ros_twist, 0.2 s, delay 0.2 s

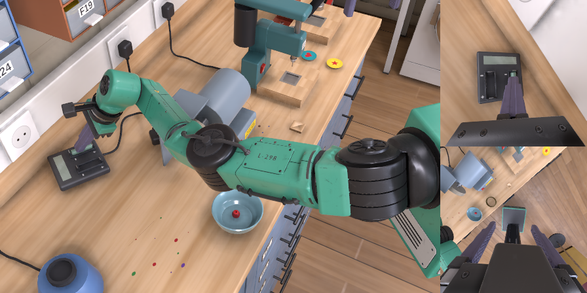R 388 34 413, 0 0 -100, 0 -100 0, 80. L 552 610 48, 21 50 -84, 91 21 36, 0. Camera -245 511 866, 64 -19 -75, -29 -96 0

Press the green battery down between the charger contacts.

right_twist: {linear: {x: 0.004, y: 0.002, z: -0.002}, angular: {x: 0.00, y: 0.00, z: 0.00}}
right_gripper: {position: 0.080}
left_twist: {linear: {x: -0.028, y: -0.052, z: 0.082}, angular: {x: -0.19, y: 0.06, z: 0.26}}
left_gripper: {position: 0.040}
